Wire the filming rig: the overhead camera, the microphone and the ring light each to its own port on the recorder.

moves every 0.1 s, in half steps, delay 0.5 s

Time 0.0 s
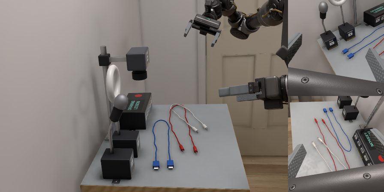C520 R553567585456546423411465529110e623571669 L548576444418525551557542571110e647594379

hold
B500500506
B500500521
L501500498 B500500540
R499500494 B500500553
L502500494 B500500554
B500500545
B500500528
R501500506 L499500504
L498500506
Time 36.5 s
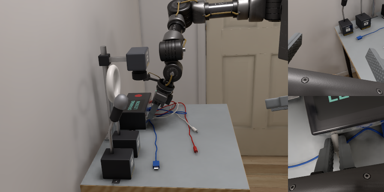C520 R496636550454589507515500599011e535541596 L566576422409525534542542581110e675594378

R499498502
R504498501
hold
hold
hold
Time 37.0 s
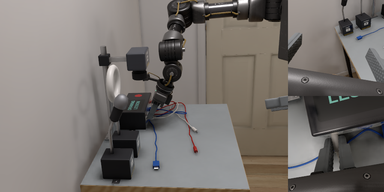C520 R496636550454588507515500599011e535541596 L565576423410525534542542581110e675594378

R504498501500500500513
hold
hold
hold
hold
hold
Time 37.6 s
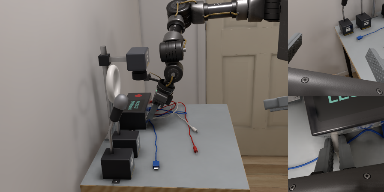C520 R496636550452587507516500599011e535541596 L565577423410525534542542580110e675594378

R504492498
R514474498
R533456484500492500500
R555444463500482497500
R574452437500468493500e496462478
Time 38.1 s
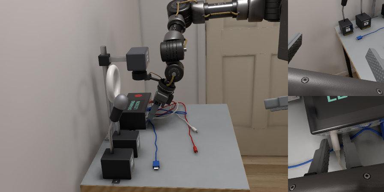C520 R497635550452587508516500599024e535541596 L565576423410525534542542580110e675594378

R582468416501456491500e494472464
R588488401503446490518e492486450
R587500395503444490500e492498443
R570504391501436491500e493506448
R539504386500428497500e493516461
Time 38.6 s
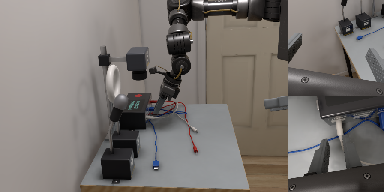C520 R505627545453588503508501600024e535536596 L565576423410525534542542580110e675594378

R493504385495426504500e496522482
R446504393490426510500e500530507
R412502406485432514500e502530518
R399504411482436514500
R409514413484446513500
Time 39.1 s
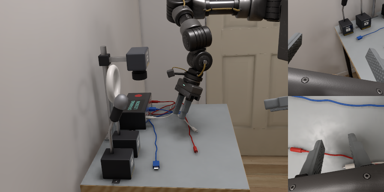C520 R525625518463591482455499589042e533534582 L565576422410525534542542581110e674594378

R426528411486458510500
R451536421488474506500
R473532441493488503500
R487522466496496502500
hold
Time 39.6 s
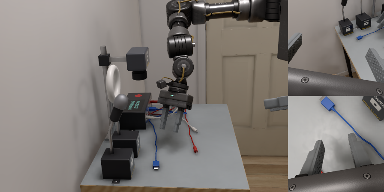C520 R508626493473585455414500551042e533541581 L565576423410525534542542580110e675594378

hold
R499500502
hold
hold
hold
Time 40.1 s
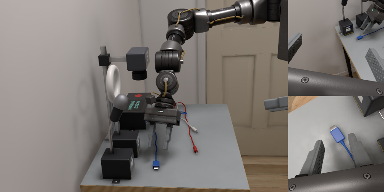C520 R501633480477582448408500540042e533548571 L565577422410525534542542581110e675594378

R498508499
R496516495
R495528489
R493534485502502501500
R493538483
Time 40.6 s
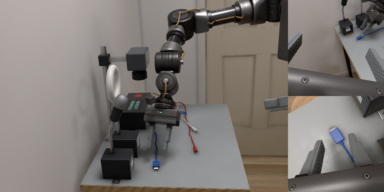C520 R501633480477582447409500540042e533549571 L565576422410525534542542581110e675594378

R493538485500502500500
R495530489500502500500
R496518495
R498508496
R498504499
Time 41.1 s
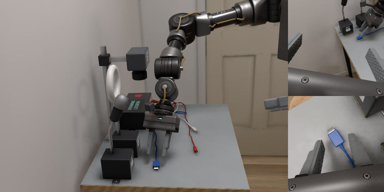C520 R500640478476582448409500541042e534553566 L565576423410525534542542581110e675594378

hold
hold
R500500500500500500460
R500500500500500500460
R500500500500500500460
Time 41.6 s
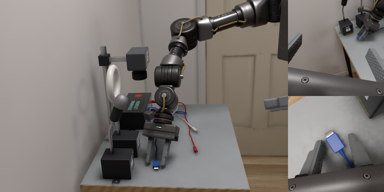C520 R499644476476582448409500542042e535557563 L565576423410525534542542580110e675594378

R500500500500500500462
hold
hold
hold
hold
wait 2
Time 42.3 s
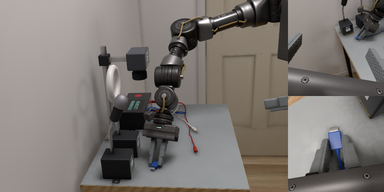C520 R499644476476582448409500542020e535557563 L565576423410525534542542580110e675594378

hold
R502478501500502500500
R502454504500504500500
R505420513500510500500
R513400526500520500500e488428538
R520384544500534500500
R527386559500546500500
R531386571500556500500
R534388576500560500500
R536390577501560498500e508406503
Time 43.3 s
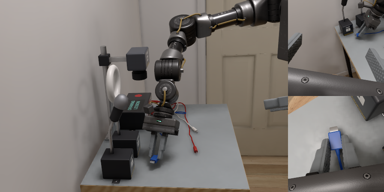C520 R499637477474582449411500545020e534552566 L565577422410525534542542581110e675594378

R536392577501560498500e513394485
R536392577503562500500e526364470
R538392578502562501500e546336459
R536392580502562501500e569320458
R534392583503562500500e586326465
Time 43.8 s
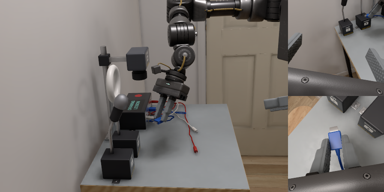C520 R507606493455582464438500578020e533528577 L565576423410525534542542580110e675594378

R513406583501558498500e583362483
R487424577501552498500e564408499
R465460556501536498500e531458508
R459490530
R470504511
